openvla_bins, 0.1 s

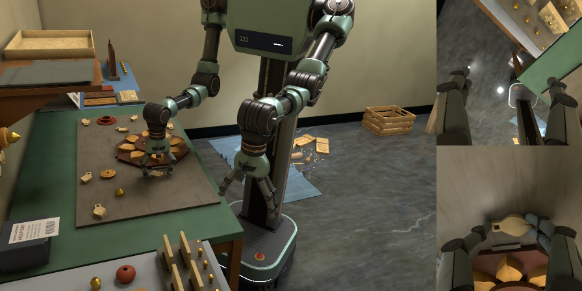R -222 100 1267, -6 88 47, -97 7 -25, 58, tips 0 -39 145, 12 35 146, -12 37 147. L 75 142 873, -5 88 47, -85 -28 44, 126, tips 0 75 145, 12 -74 147, -12 -74 147. Base. Camera 720, 5 -88 -47

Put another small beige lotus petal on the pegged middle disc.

128 126 127 128 128 128 130 128 127 128 128 130 128 128 130 128 128 128 128 128 128 128 255 128 128 128 128 128 128 128 128 128 128 128 128
